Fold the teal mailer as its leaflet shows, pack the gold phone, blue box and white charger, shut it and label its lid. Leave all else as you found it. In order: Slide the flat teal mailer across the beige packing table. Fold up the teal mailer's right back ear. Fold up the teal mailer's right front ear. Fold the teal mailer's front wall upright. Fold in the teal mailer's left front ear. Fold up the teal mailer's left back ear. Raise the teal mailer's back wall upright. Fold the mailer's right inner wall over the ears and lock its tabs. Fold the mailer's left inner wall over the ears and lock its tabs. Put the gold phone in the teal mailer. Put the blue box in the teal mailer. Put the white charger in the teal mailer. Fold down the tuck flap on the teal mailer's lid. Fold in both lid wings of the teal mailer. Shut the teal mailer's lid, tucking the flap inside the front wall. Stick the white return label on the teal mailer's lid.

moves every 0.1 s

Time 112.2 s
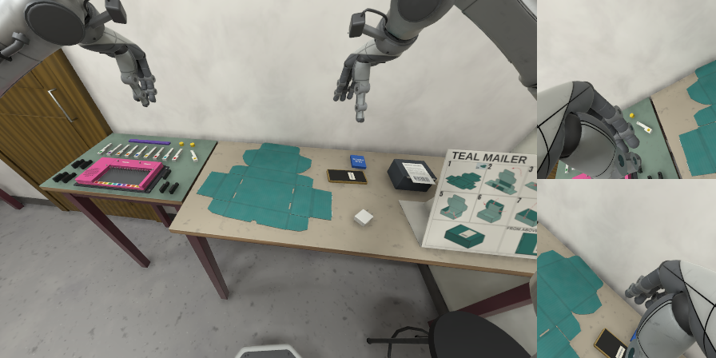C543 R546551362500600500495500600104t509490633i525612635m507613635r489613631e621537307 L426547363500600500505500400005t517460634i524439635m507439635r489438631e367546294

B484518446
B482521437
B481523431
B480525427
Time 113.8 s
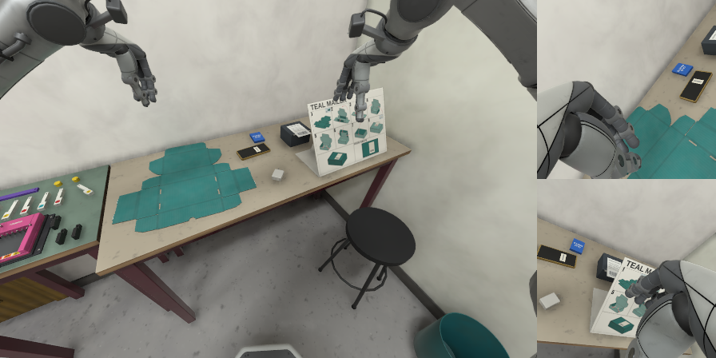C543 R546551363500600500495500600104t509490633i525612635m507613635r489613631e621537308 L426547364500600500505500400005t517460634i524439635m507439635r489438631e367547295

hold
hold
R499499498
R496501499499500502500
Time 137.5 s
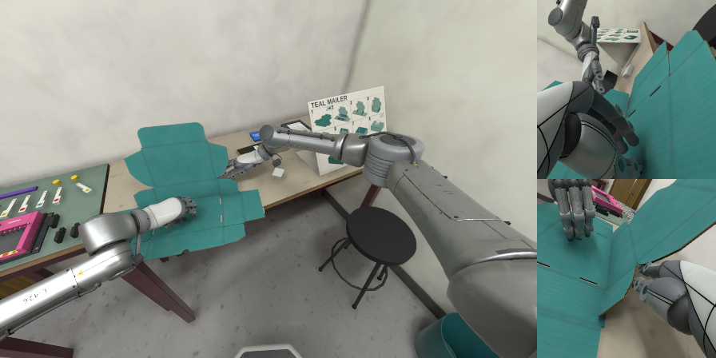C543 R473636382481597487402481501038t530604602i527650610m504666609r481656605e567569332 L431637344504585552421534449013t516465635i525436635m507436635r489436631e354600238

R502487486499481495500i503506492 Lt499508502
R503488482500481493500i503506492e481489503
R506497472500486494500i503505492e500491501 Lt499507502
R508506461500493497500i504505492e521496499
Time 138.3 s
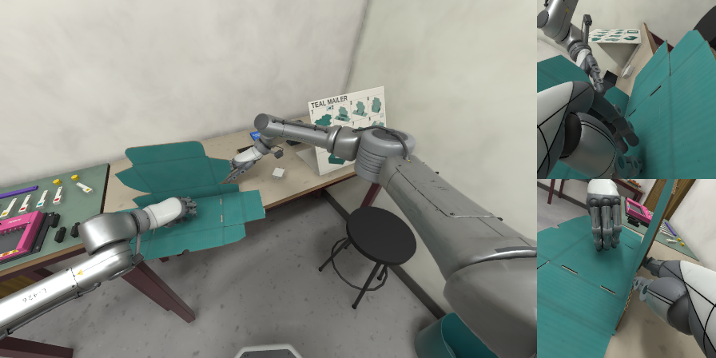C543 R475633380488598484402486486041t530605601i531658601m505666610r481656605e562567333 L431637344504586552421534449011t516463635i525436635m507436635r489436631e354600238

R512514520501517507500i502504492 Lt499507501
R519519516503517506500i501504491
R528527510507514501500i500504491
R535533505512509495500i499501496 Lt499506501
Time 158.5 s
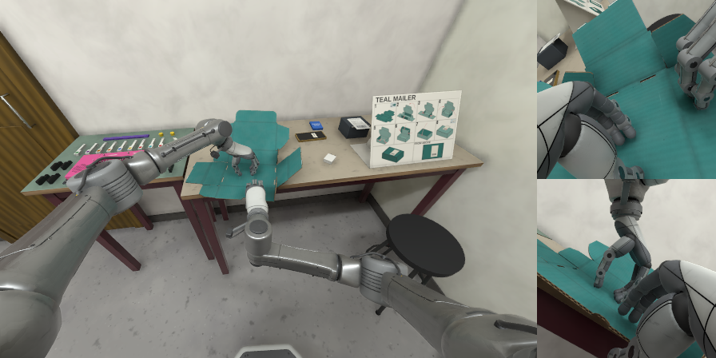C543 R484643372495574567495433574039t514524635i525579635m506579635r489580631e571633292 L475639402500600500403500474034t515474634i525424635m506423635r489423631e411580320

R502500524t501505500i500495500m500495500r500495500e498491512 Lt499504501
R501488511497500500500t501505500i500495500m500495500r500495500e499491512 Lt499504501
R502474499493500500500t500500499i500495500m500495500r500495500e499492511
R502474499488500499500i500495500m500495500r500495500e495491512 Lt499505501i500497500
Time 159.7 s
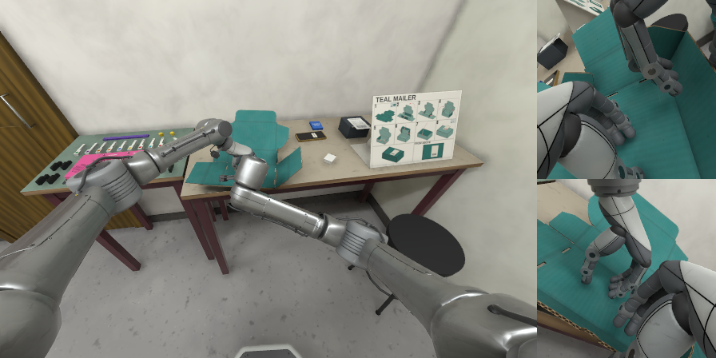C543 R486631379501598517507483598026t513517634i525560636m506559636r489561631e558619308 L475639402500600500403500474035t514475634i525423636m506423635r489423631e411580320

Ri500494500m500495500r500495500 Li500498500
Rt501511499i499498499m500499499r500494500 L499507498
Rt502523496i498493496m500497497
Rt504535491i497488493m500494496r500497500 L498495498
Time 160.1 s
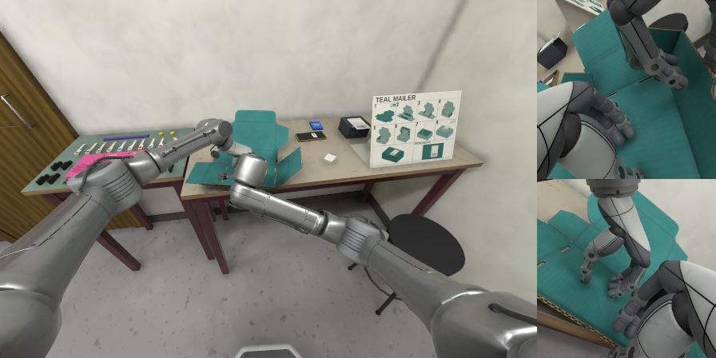C543 R486631379501599517507483598009t515528633i523552633m506555633r489555631e558618310 L474639402500600500403500474037t514476634i524423635m506423635r489423631e411579320

Rt504540485i497484491m499492495 L498483498
Rt502529488 L499483498i501500500
Rt503531487i497484493m499490496r500497500 Lt501497499i500502500
R500500498500500500500t503530487m500489496 Lt501495499
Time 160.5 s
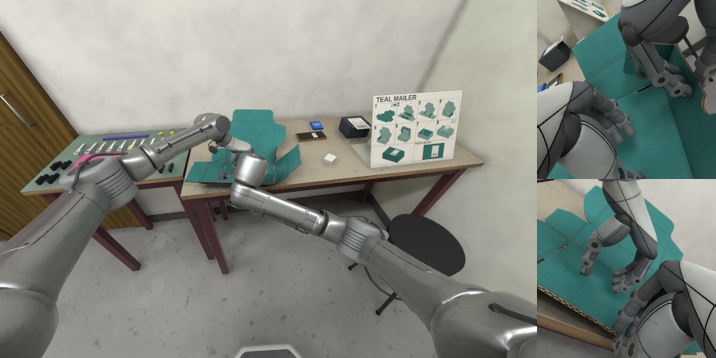C543 R486630379501598518507482598001t516535632i524550633m505554633r489553632e559617310 L474634401500600500403500474040t514479635i525423636m506423635r489423631e409577320

Rt503530487i496483492r500494497
Rt503531487r500493497
R501500499t503531486r500495498
Rt503531486r500497499 L500499498
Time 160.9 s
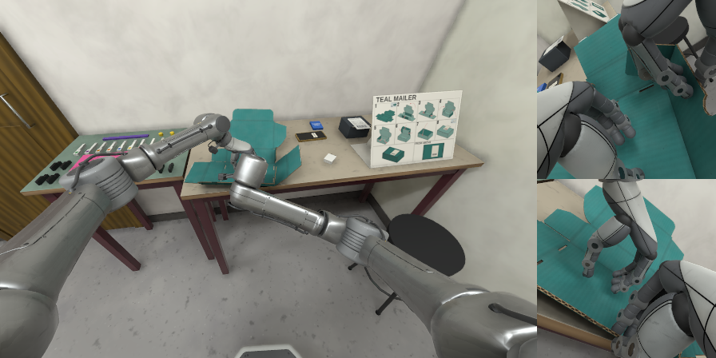C543 R486630379501598518507482598000t516534633i524549633m506552633r488551631e559618309 L474634401500600500403500474036t514476634i525423636m506423635r489423631e409577320

Rt503532486
Rt503531486i496484491
Rt503531486 L500499498
Rt503531486
Rt503531486
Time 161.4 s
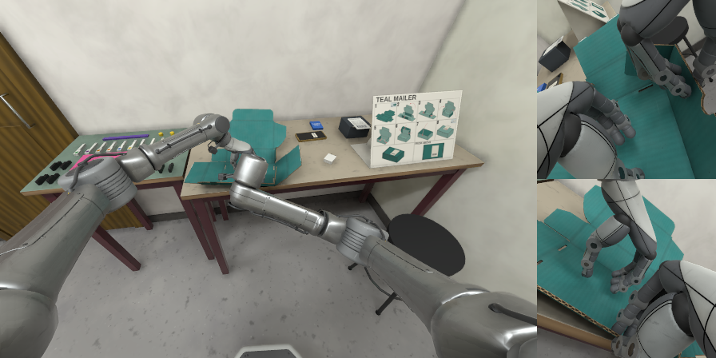C543 R486630379501598518507482598000t516535632i524549633m506552634r488551631e559618309 L474634401500600500403500474036t514476634i525423636m506423635r489423631e408577319

Rt503531486 L491490498500499499500t500497500i500504500m500503500r500504500
Rt502531486 L474476497501498496500t501494500i500507500m500507500r500507500
R501499502496498500500t502531486 L463470494503495492500t501491500i500510500m500510500r500510500
R502499510490495499500t502531486 L462474490505492488500t502491500i500506500m500505500r500505500e454502476
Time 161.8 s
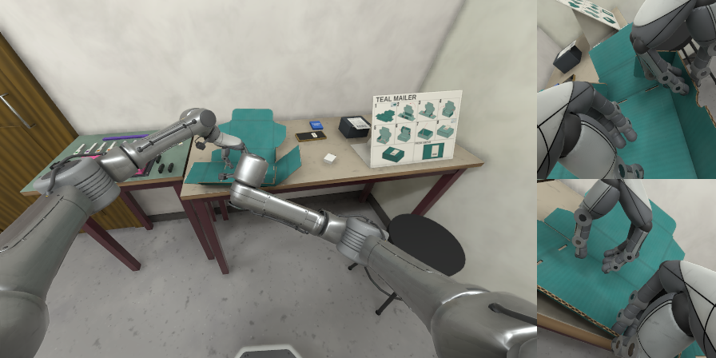C543 R486630379501599517506483598000t516535632i524549633m506552633r488551631e559617310 L465626400506600503405507471024t515470634i525430636m506430635r489430631e398576315

R503499516486492498500t502531486 L465480487506491485500t501496500i500505500m500505500r500505500e453507470
R504500517485491499500t502531487 L467482485505491484500t500497500m500503500
R505500517484491499500t502531486 L469487481505493483500t500498499i500503499m500501500
R505501518484491499500t502531486i496483490r500499500 L472491475506496482500t501489497i499507498m500503499
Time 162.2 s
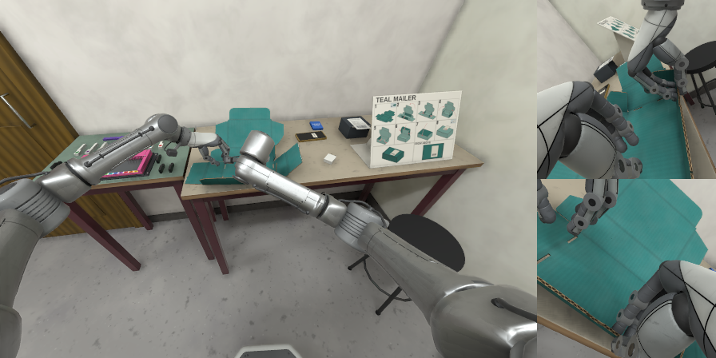C543 R487630386503600496493504600000t516534632i524549633m506551633r488549630e557609316 L451618394527595513413531461014t516464634i525435635m506434635r489435631e378580301

R504502518485491499500t502531486 L476497468507499481500t500499500i501500500m500501500
R505502517485491498500t502531487i496484491m499494497r501497498 L481502463507503482500t500497500i500502500m500502500
R505503517484491498500t502532487e488467517 L484506461506505482500t499505502i501497501m500500501
R505503519484490499500t502532487m500495497e487460519 L486507461506505482500
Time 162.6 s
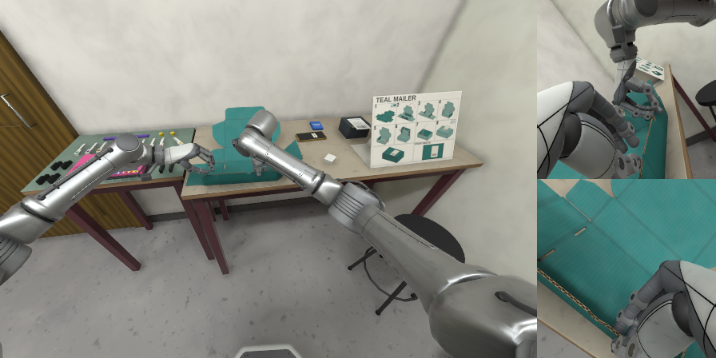C543 R489629393507596474481527595000t516534632i523549633m505549632r489547629e553597323 L443618380551583522424556467008t517461634i525438635m506436635r489435631e367592282

R505502515488492499500t502532487e487467514 L486507461507505482500
R504502505495497500500t502532487 L486507462507506482500t500501500i500499500
R502501498500500500500t502532486 L489505470505505486500
Rt502531486i496483490 L495502484
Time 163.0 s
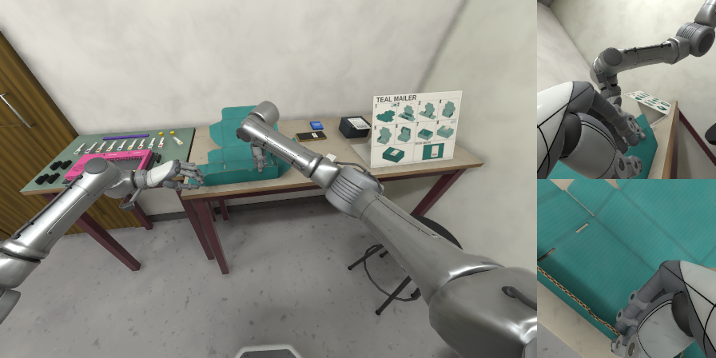C543 R490629396509593465476536590000t516535633i524549633m506550632r489546629e551589327 L437620365571566525438575478012t516464634i525436635m506436636r489435631e366606265

Rt502531486 L500500495500501498500
Rt502531486
Rt502531487
Rt502531487m500496498
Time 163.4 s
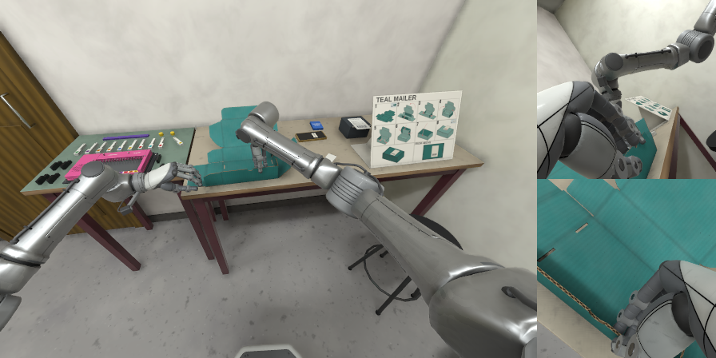C543 R489629396509594466476535590000t516535633i523549633m506550632r489546629e551590326 L437620363572565525439576479012t516464634i525436635m506436636r489435631e366607264

Rt502531486
Rt502531486 L502499500
Rt502531486m499496498
Rt502531487
Rt502531487
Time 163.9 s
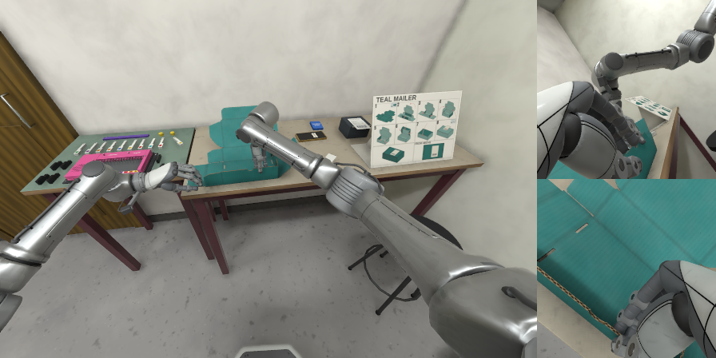C543 R489629396509594466476535590000t516535633i523549633m506550633r489546629e551590326 L437620364572565525439576479012t516464634i525436635m506436636r489435631e366607264

R502502498t502531487
Rt501531487
R503502497t501531487 L502499498 B501500500
R503502495t501531487 L503499496 B502501500
R504502494t501531487 L503499495e499499499 B504502500
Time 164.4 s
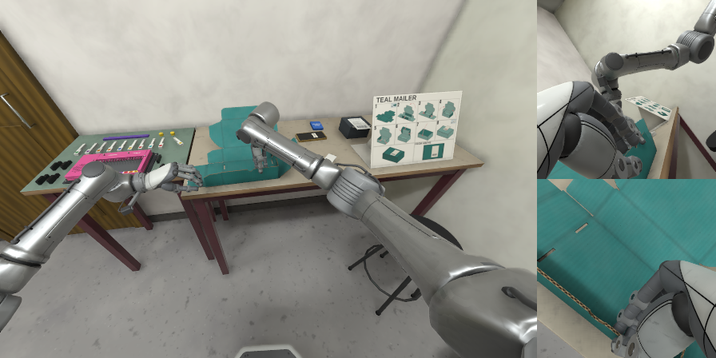C543 R490629396509594466476535590000t516534633i523549633m506550633r489546629e552590326 L438620363572565525439576479012t516464634i525436635m506436636r489435631e365607264

R505502492t501531486 L503499493e498499498 B507502501
R505502491t501531487 L504499492e499500497 B509502501
R506502489t501531487 L506499491e499501496 B510503501
R507502487t501531486 L507499489e498501495 B511504501
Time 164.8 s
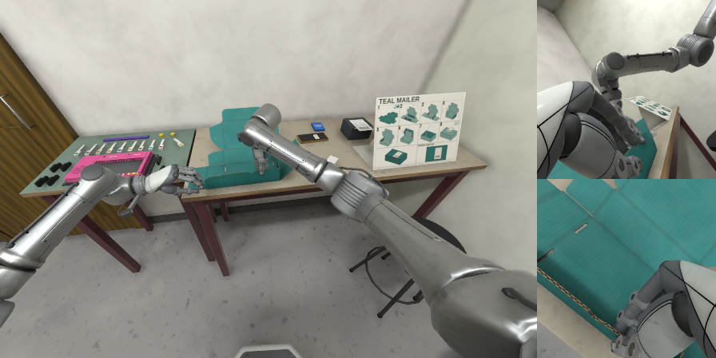C543 R491629392509594466475535590000t516534633i523549633m506549632r489546629e555593325 L439620360572565525439576479012t516464634i525436635m506436636r489435631e364607261

R508502486t501531486m500497498 L507499487e498501494 B512504501
R508502485t501531487 L507499486501501500500e498501493 B513504501
R508502485499501500500t501531487 L507499486e498501493 B514505502
R509502484t501531487 L508499485e498501492 B515505502
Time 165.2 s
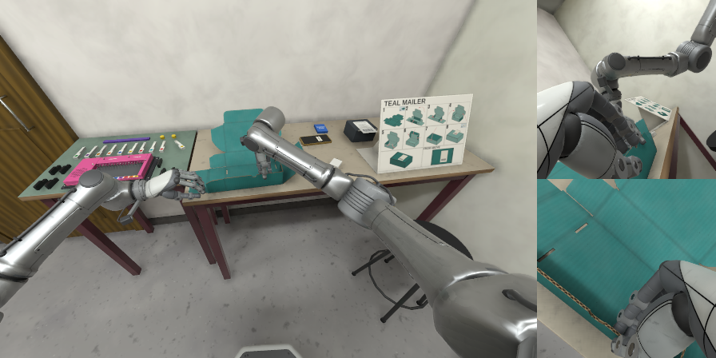C543 R494629387509594466476535591000t516534633i523549633m507550632r489546629e560597324 L442620355572565525439576480012t516464634i525436635m506436636r489435631e362607258

R508501483t501531487 L507499485e498500492 B515505501
R508502483t501531487 L508500485e498501492 B515505501
R509502484t501531487m499497499 L508499485e498501493 B515505501
R508501484t501531487 L508499485500501499500e498500494 B515504502
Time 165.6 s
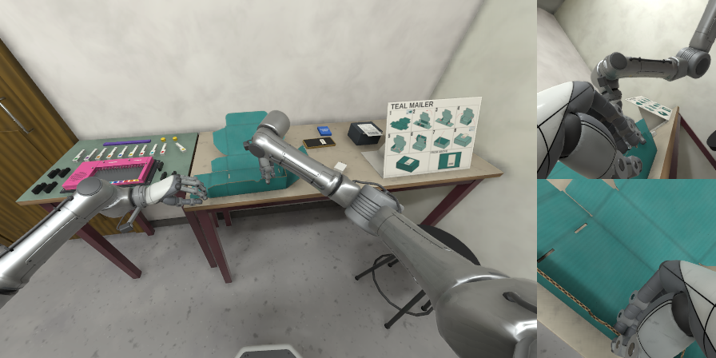C543 R497629380509594466476535591000t516534633i523549633m506550632r489546629e565601321 L445620348572565525439576480012t516464634i525436635m506436636r489435631e361606253

R508502485t501531487 L507499486e498500494 B514504502
R508502486t501531486 L507499487e498500494 B513504501
R508501486t501531487i496483490 L507499487e499500494 B513504501
R507501487t501531486 L506499489e499500496 B512504501
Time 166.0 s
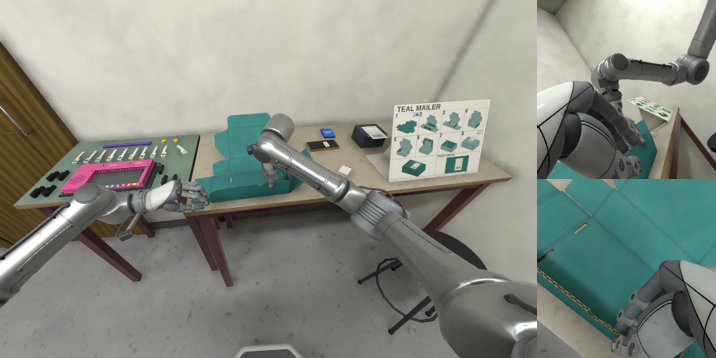C543 R500629375509594466476535591000t516534633i523549633m506549633r489546629e569604319 L448620343573564524439577480012t516464634i525436635m506436636r489435631e360606249

R506502489t501531486 L505499491e500501497 B510504501
R505501490t501531487 L505499492 B508503501
R504501492t501531487 L504499493 B506502501
R503501494500500500500t501531486 L503499494 B504501500
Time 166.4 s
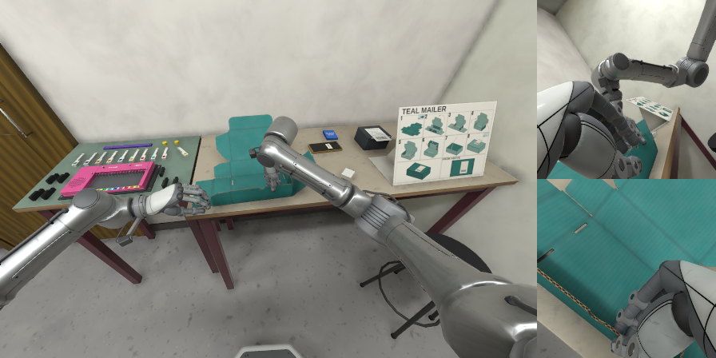C543 R502629371509594466477535591000t516534633i524549633m506549633r489546629e572606317 L449620339573564524439577480012t516464634i525436635m506436636r489435631e359606247

R502501495t500531487 L502499496 B503501500
Rt500531486i496482489
Rt500531486
Rt500531487
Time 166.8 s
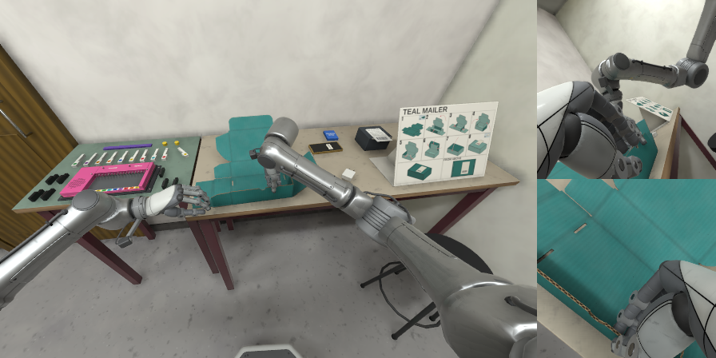C543 R502629370509594466477535591000t516534633i523549633m506549633r489546629e572606317 L449620339573564524439577480012t516464634i525436635m506436636r489435631e359606246

Rt500531487
Rt500531487
Rt500531487
Rt500531487
Rt500531487
Rt500531487
Rt500531487m500498499
R501500499500500500500t500531487 L502503501500501500500
R501504499t500531487 L508517507500504500500
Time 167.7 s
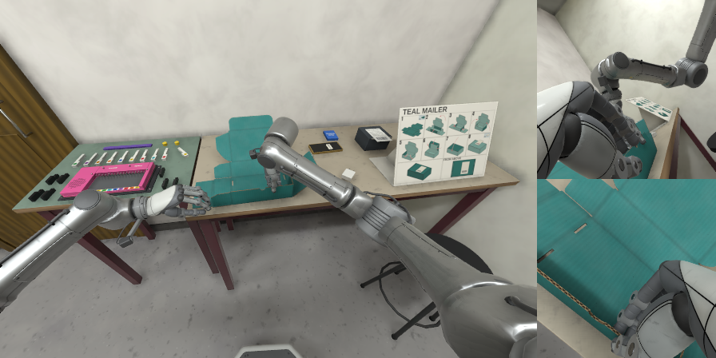C543 R502629370509594466477535591000t516534633i523549633m506549633r489546629e572606317 L450622340573564523439577481012t516464634i525436635m506436636r489435631e359606247

R501508499t500531487 L513531513500506500500
Rt500531486 L513536519500507501500
Rt500531486m500499500 L506531525499507503500e521512534
R501506499t500531486 L493515533498504505500e512496537
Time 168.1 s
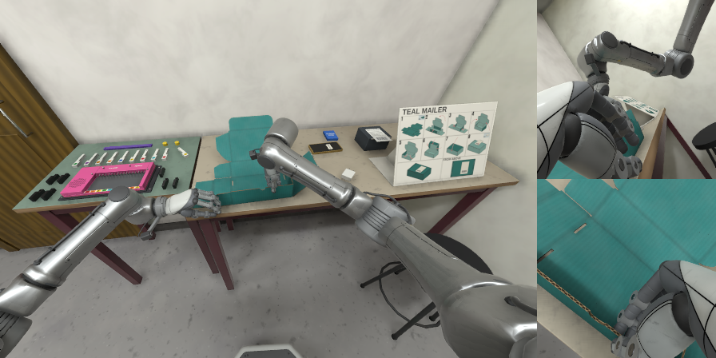C543 R502630371509594466477535591000t516534633i523547632m506549632r489546628e572606317 L453636349574565515436576487012t516464634i525436635m506436636r489435631e369615259

Rt500532486i497484490r500501500 L485500539499501507500e506485538
Rt500532487 L494494543499501509500
Rt499531487 L509495542498501512500
Rt499531487 L523496536497501515500r499500500
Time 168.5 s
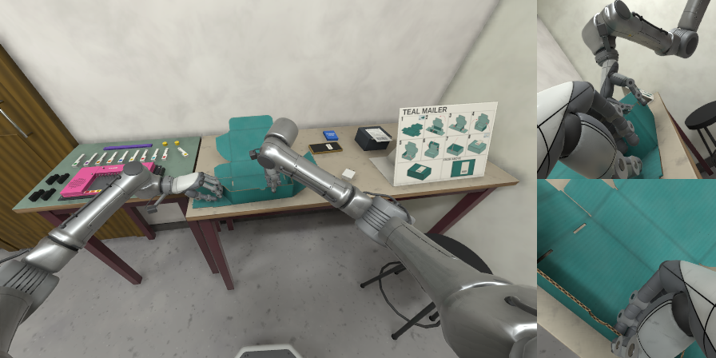C543 R502630371509594466477535591000t516534632i523548632m506549632r489547628e572606317 L452635367564576511426565486012t516464634i525436635m506436636r489435631e373609276

Rt499532487 L531496527497501517500
Rt499532487 L536495519498500519500
Rt499532487 L538495509498499518500m500499500e510474532
Rt499532487 L543496493499499512500e507483520
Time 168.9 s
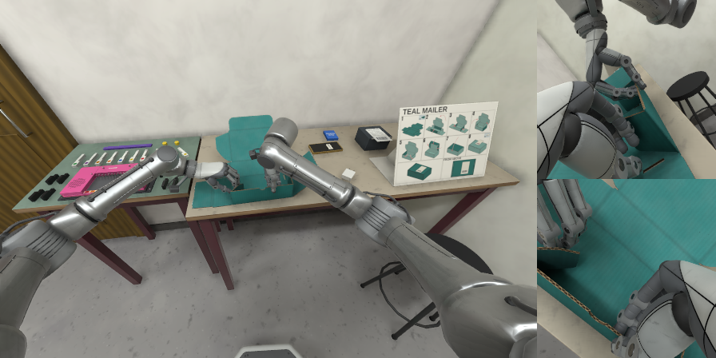C543 R502630371509594466477535591000t516534633i523547632m506549632r489547628e571606317 L466634373543590507412544484011t516464634i525437635m506436636r488435631e379598292

Rt499532487 L543498482e506495509
Rt499532486i497484491 L527499485500500502500i500498501e504500503
Rt499532486 L504499496500500500500
Rt499533486i497485491 L478500507501500496500
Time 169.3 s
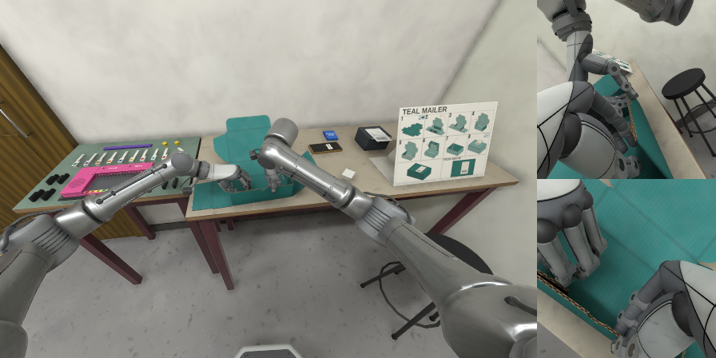C543 R502630371508594466477535591000t516534633i523547632m506549633r489547628e571606317 L474634370542591507411542484012t516464634i525436636m506435636r488435631e379596295

Rt499532486 L458500513502500492500i500497500
Rt499532486 L452502506502500487500
Rt499532486 L455502497502500486500i500500499
Rt499532486 L455502498501497493500i500501500e488505482
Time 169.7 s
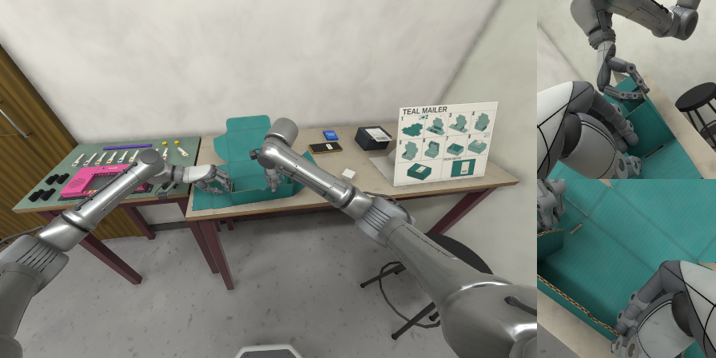C543 R502630371509594466477535591000t516534633i523547632m506549632r489547628e572606317 L454634372556582510419557485013t516464634i525435635m506435636r488435631e376602286

Rt499532486 L455501505498494502500e485489491
Rt499532486r500501500 L455500512496493511500
Rt499532486 L457499515495492515500
Rt499532486 L457499516495491516500
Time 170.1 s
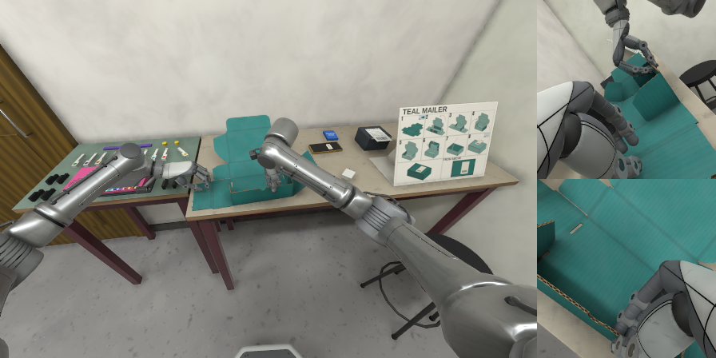C543 R502630371509594466477535591000t516534633i523547632m506549632r489548628e572606317 L434635377541590511414543473012t516464634i525435635m506435636r488435631e369595284

Rt498532486 L457499516496492516500
Rt498532486 L458499517496492516500
Rt498532486 L462499515496492515500e498478511
Rt498532486 L478499508497495509500
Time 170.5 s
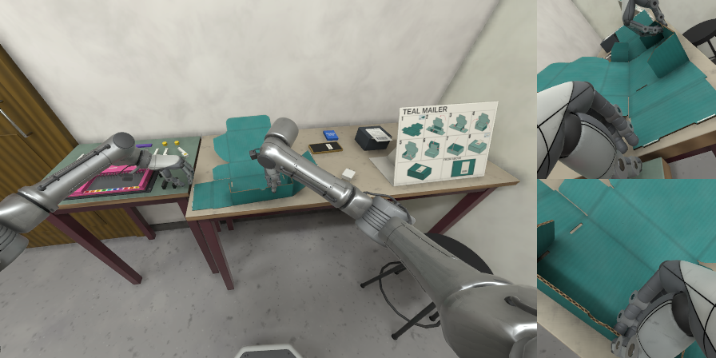C543 R502630371509594466477535591000t516534633i523547632m506549632r489548629e572606317 L416635384520598509411522461012t516464634i525435635m506435636r488435631e367585287

Rt498532486 L493499502
Rt498532486
Rt498532486 L501499500501500501500
Rt498532486
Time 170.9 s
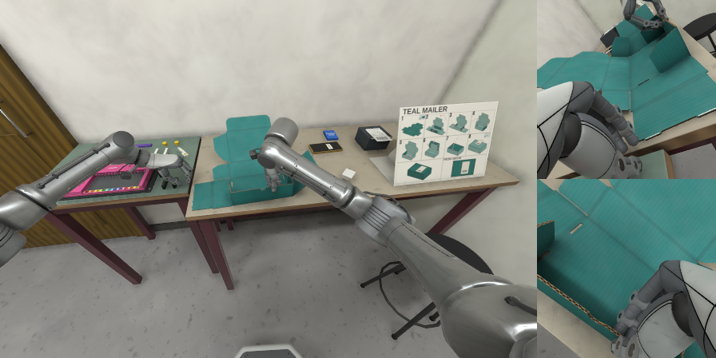C543 R502630371509594466477535591000t516534633i523547632m506549633r489548629e572606317 L415635384519598509411521460012t516464634i525435635m506435636r488435631e367583287

Rt498532486
Rt498532486 Li500499500
Rt498532486 Lt501493500i501489502m500492502r500498500
Rt498532486 Lt505470494i504452497m501471506r500487503
Rt498532486 Lt511445478i504430484m500434498r498453501
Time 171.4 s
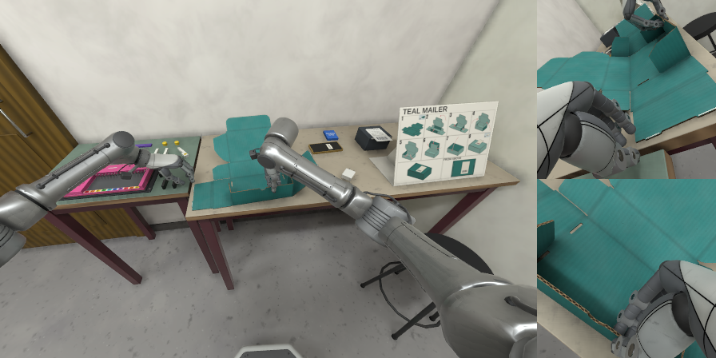C543 R502630371509594466477535591000t516534633i523547632m506549633r489548629e572606317 L415635384519598509411521460020t519445632i527403637m507414641r488425634e367583287

Rt498532486 Lt511446472i502436475m498415476r495427486
Rt498532486 Lt509463474i500460475r494431473
Rt498532486 Lt504485487i500481484r495459474
Rt498532486i497485492 Li500491491m500490490r498485487
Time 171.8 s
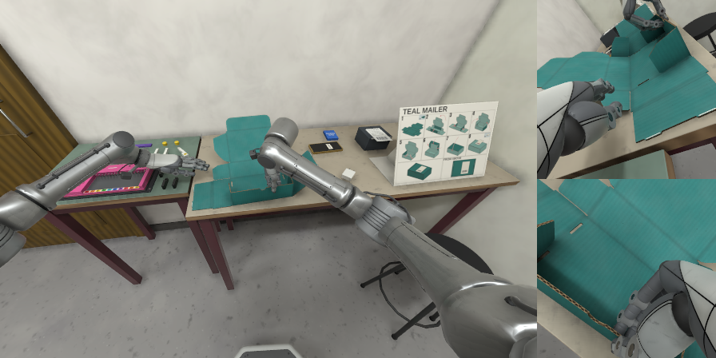C543 R502630371509594466477535591000t516534633i523547632m506549633r489548629e572606317 L415635384519598509411521460039t530399604i529348608m505339615r482347609e367583287

Rt497532486 Lt501496496i500496495m500494494r499494494
Rt497532486 L501503503
Rt497532486i497485491 L498517519
Rt497532486 L498530535
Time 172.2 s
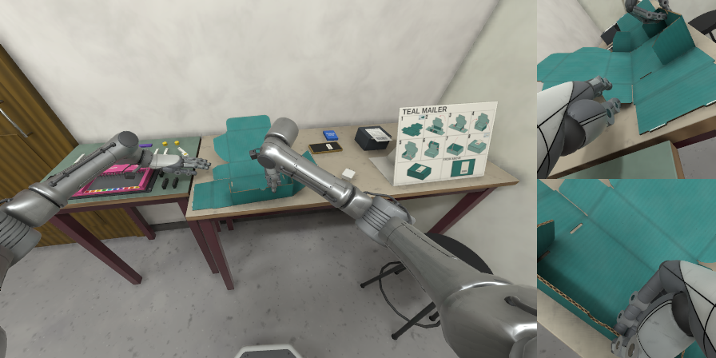C543 R502630371509594466477535591000t516534633i523547632m506549633r489548629e572606318 L414640390519598509411521460040t530396601i529346605m505334610r481343605e370585291

Rt497532486 L508535539500500500500
Rt497532486 L518529532
Rt497532486 L522506512499502504500i500501501
Rt497532486 L522484494498506509500i502501502
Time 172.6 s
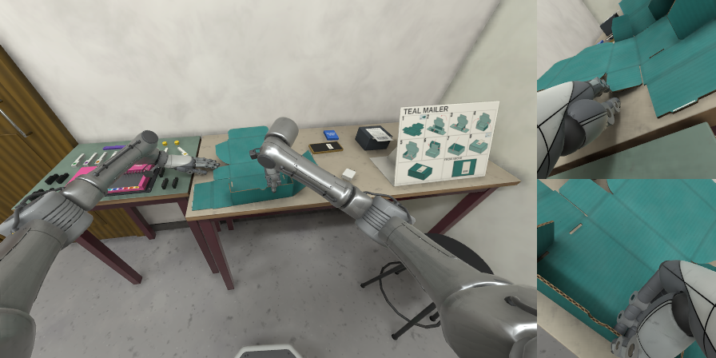C543 R502630370509594466477535591000t516534633i523547632m506548632r489548629e572606317 L420648399517598506410519461039t530395601i521347605m505334610r481343605e386589303

Rt497532486 L518470487497511513500i504499500e497477507
Rt497532486 L513467486496513515500i505499500
Rt497532486 L514467486496513516500i501500500m502499498
Rt497532486 L517469483496511516500i501500500m501500500
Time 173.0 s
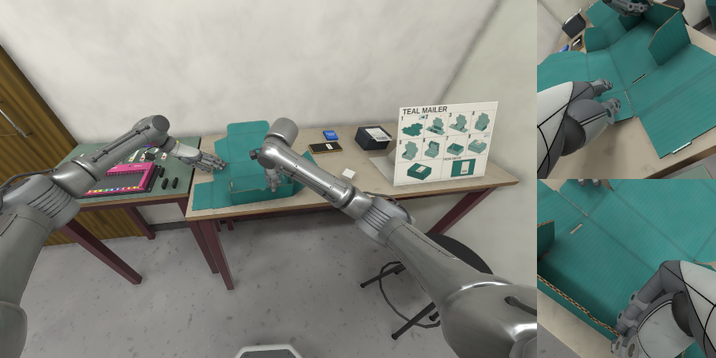C543 R502630371509594466477535591000t516534633i523547632m506549632r489548629e572606317 L426634393496600500403496478040t530395601i529345605m505334609r481343605e383579306

Rt497532486 L523471479496507515500i500500499
Rt497532486 L528475478496504514500i500500499m500501501
Rt497532486 L533487481498502509500
Rt497532486 L536499487499500503500
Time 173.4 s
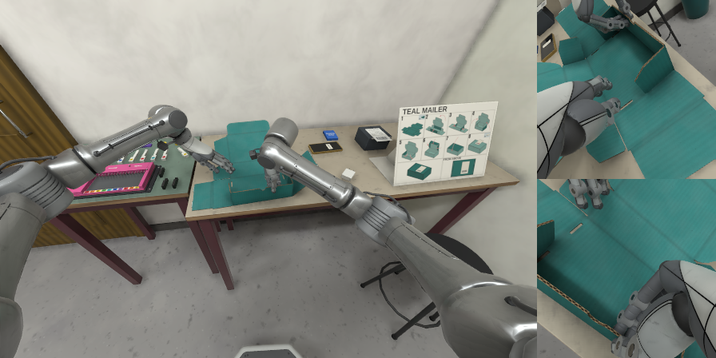C543 R502630371508594466477535591000t516534633i523547632m506549633r489548629e571606317 L437627385479598497404479483039t530395601i529345604m505335610r481343605e383572308

Rt497532486 L535508499e518503512
Rt497532486 L530514510e526506516
Rt496532486 L523523517500500500500
Rt496532486 L516527517
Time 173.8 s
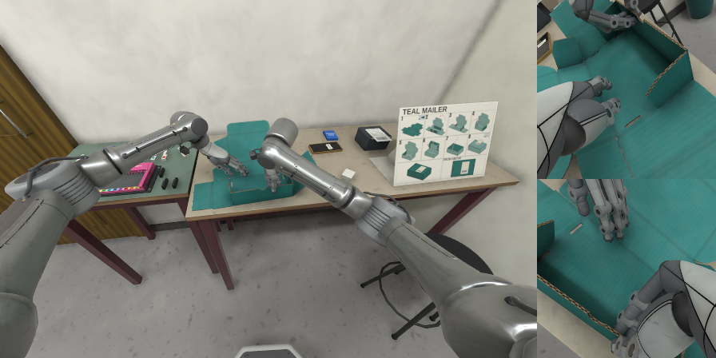C543 R502630371508594466477535591000t516534633i523547632m506549632r489548629e571606317 L449635390479598496404479483039t530395601i529345604m505335610r481343605e392575313

Rt496532486 L508517511
Rt496532486 L501502501
Rt496532486 L490483486
Rt496532486 L478471477
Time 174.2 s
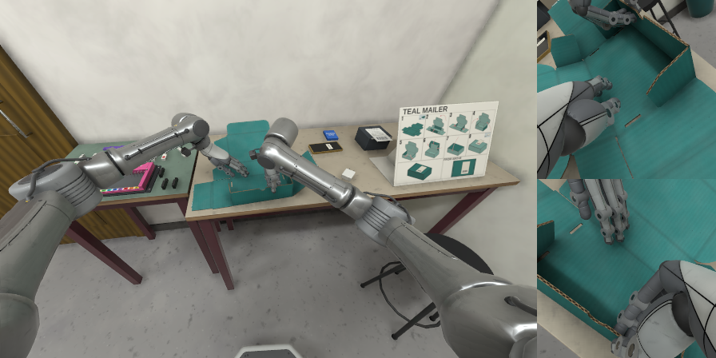C543 R502630370508594466477535591000t516534633i523547632m506549632r489548629e571606317 L447633388479598497404479483039t530395601i529345604m505335610r481343605e393576313

Rt496532486i497486492 L466472482500500499500
Rt496532486 L458481492500500496500
Rt496532486 L451493498501499491500
Rt496532486 L446499498502497489500e474503478
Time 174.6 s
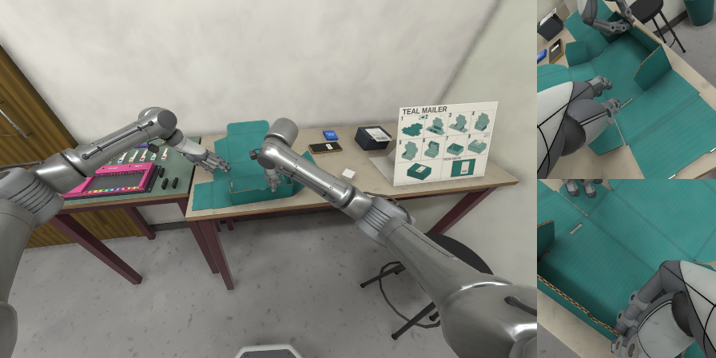C543 R502630371508594466477535591000t516534633i523547632m506549632r489548629e571606317 L429627385488599498402488482039t530395601i529345604m505335610r481343605e379573304

Rt496532486 L448490490502496489500e470495474
Rt496532486 L457477484501496491500e472491474
Rt496532486m500501500 L474471486499494494500e482490484
Rt496532486 L491474493495490495500e492490493
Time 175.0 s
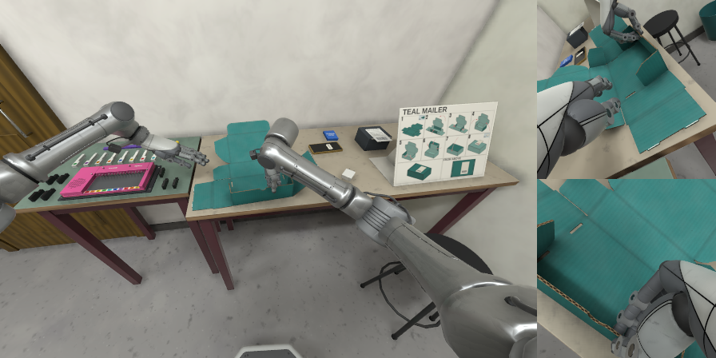C543 R502630371509594466477535591000t516534633i523547632m506549632r489548629e572606317 L414618380501600499404500473039t530395601i529345604m505335610r481343605e368570293

Rt496532486m500499500 L502486500493487494500
Rt496532486m500499500 L508499504493485492500
Rt496532486 L509505504493485492500
Rt496532486 L509504504493485492500
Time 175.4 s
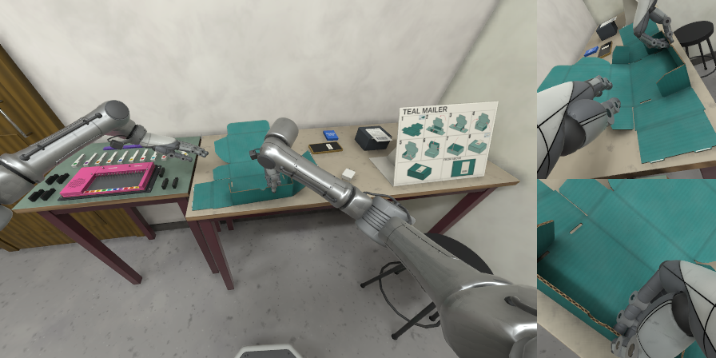C543 R502630371509594466477535591000t516534633i523547632m506549633r489548629e572606317 L417617381513599489412507453039t530395601i529345604m505335610r481343605e367570292

Rt495532486 L509504504494485492500
Rt495532486 L509504503494485492500
Rt495532486 L509504503494485492500
Rt495532486 L509504503494485492500
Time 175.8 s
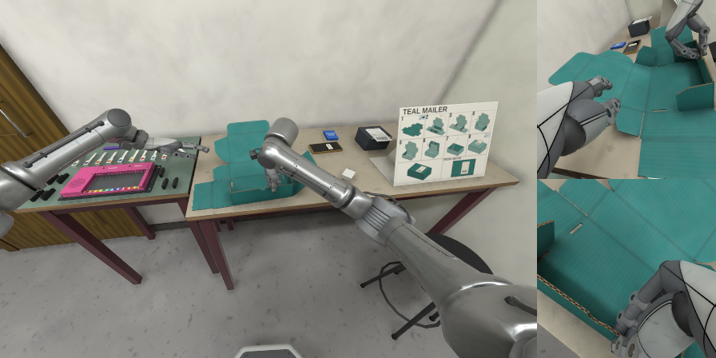C543 R502630371509594466477535591000t516534633i523547632m506549633r489548629e572606317 L421618383528595485426511433039t530395601i529345604m505335610r481343605e366573291

Rt495532486 L509504503494485492500
Rt495532486 L509504503494485492500
Rt495532486 L509504503494485492500e499504498
Rt495532486 L509504502494486492500e498502496
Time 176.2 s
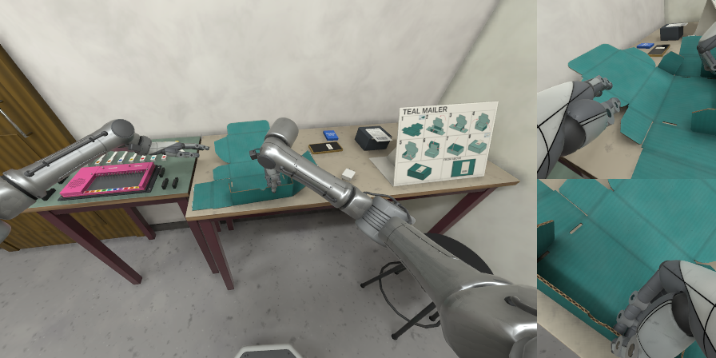C543 R502630371509594466477535591000t516534633i523547632m506549633r489548629e572606317 L425620384543589484445512417039t530395601i529345604m505335610r481343605e365575288

Rt495532486 L510504502494486492500
Rt495532486 L509504503494485492500
Rt495532486 L509504502494485492500
Rt495532486 L509505502494485492500
